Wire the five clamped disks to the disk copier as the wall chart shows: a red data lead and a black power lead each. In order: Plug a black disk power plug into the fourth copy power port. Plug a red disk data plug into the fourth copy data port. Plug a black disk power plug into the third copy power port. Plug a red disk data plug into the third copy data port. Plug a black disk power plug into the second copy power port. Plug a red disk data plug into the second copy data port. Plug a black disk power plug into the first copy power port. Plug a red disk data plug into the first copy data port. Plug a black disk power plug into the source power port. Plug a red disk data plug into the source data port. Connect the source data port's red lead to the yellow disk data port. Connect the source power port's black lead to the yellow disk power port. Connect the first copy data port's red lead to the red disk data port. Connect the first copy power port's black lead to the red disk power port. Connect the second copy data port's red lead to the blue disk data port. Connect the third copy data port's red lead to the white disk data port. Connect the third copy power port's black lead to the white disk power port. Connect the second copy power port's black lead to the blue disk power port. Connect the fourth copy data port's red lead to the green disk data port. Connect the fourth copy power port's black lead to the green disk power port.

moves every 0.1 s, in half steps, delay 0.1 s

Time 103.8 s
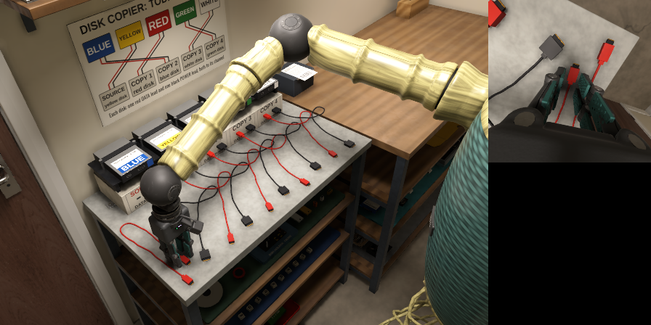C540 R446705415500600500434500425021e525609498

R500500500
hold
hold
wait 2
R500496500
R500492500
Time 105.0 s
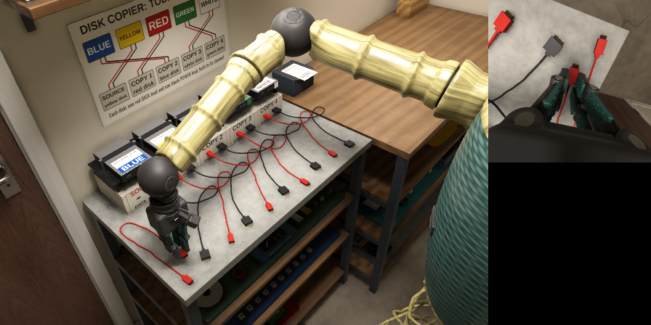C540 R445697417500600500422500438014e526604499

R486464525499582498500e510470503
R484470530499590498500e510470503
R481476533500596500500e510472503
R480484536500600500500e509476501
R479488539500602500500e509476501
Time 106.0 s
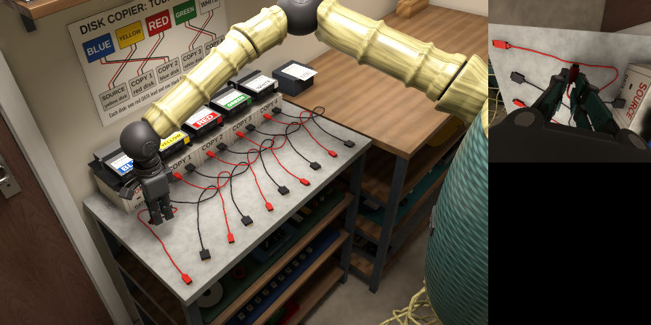C540 R434689437500600500467500594014e529591498

R474508538500602500500e498488490
R476512537500596500500e495492487
R475512536500592500500e493496488
R477516533500586500500
R478516530500574500500
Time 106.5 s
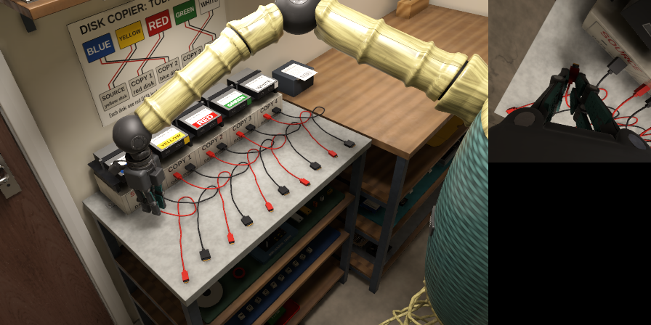C540 R427692447500600500555500584014e528590495

R478516526501546502500
R481514523501518502500
R487512516500506500500e494518502
R490508513
R494506507
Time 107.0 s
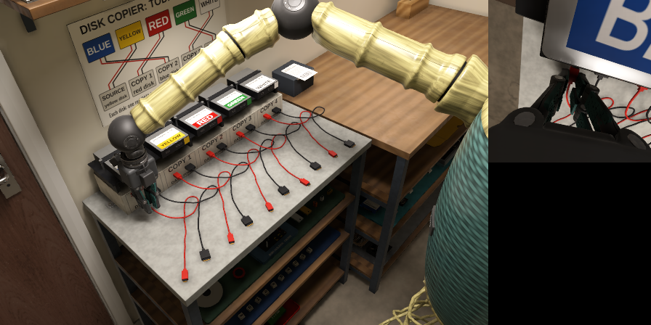C540 R423696453500600500572500569014e526593493

R497502503
R498500501
R498500501
hold
hold
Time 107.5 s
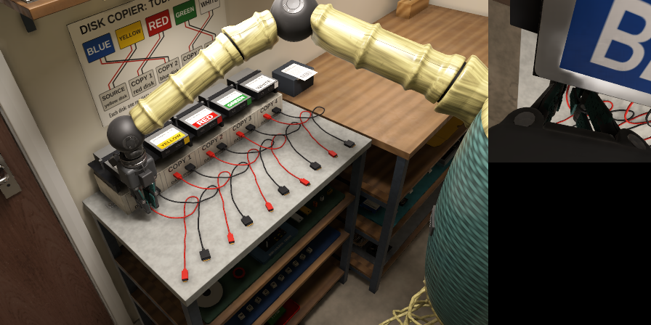C540 R422697453500600500572500570014e526593493

hold
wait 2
R498500501497500499500
R495500504497502497500
R494500507497502497500
R492500507
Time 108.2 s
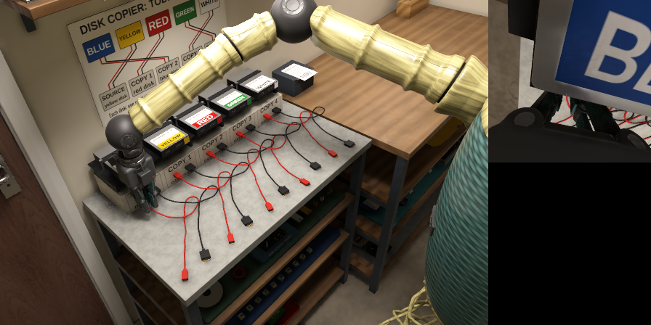C540 R421697454502600498572500569014e525595493

R492500507
R492500507
R489500511
R486500514
R486500514
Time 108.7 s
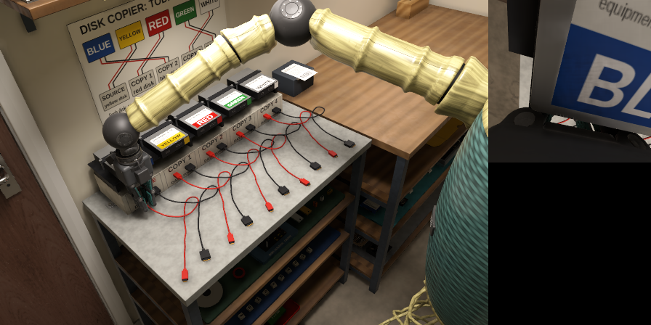C540 R419697455503600497572500569014e524596493

hold
R497502503
R502500499
R502500499
hold
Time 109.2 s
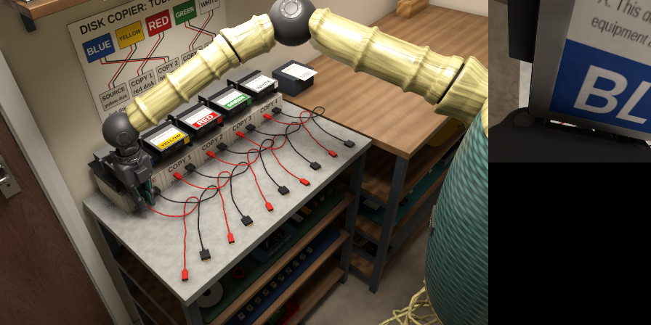C540 R419697456501600498572501569014e525596493

hold
R502500499502500499510
hold
hold
hold
hold
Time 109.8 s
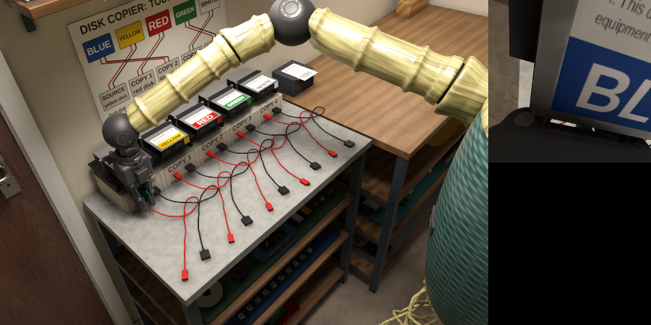C540 R419697456502600499572500569019e524595492

hold
hold
hold
R500496500
R501490497e504500505
R505476491
